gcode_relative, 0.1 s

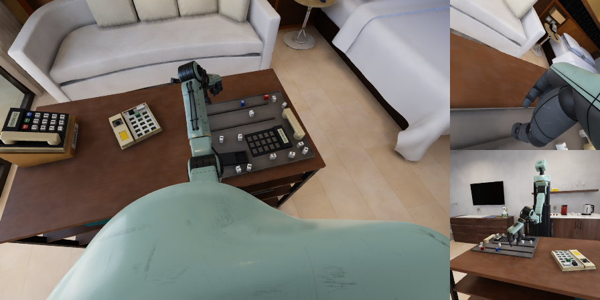R 749 -195 889, -6 -10 -99, 74 -67 2, 19, tips 19 30 149, 20 83 150, 8 52 89, -13 48 80. Base. Head -20 60. Camera 92 -23 1567, 46 -17 -87, -35 -94 0

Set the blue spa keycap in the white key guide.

G91 G1 X-3.1 Y-17.2 Z0.2 A0.6 B-0.6 C-6.7 S18.9
